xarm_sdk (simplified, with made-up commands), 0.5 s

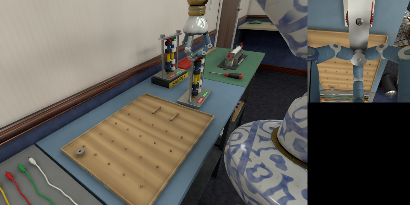R 457 -210 1006, -1 1 -100, -89 45 1, 20, tips 0 -18 131, 15 9 132, -16 8 132. Base. Camera 184 442 1220, 50 -69 -52, -82 -57 -4
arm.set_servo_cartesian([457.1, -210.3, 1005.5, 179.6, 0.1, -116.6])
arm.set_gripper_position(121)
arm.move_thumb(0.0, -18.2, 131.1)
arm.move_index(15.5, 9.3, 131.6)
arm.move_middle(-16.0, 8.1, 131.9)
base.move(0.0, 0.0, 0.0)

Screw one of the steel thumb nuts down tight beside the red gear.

arm.set_servo_cartesian([456.4, -211.3, 1004.8, 179.6, 0.0, -91.7])
arm.set_gripper_position(174)
arm.move_thumb(0.0, -23.2, 131.3)
arm.move_index(19.8, 11.9, 131.9)
arm.move_middle(-20.7, 11.1, 132.3)
base.move(-0.1, -0.1, 0.0)
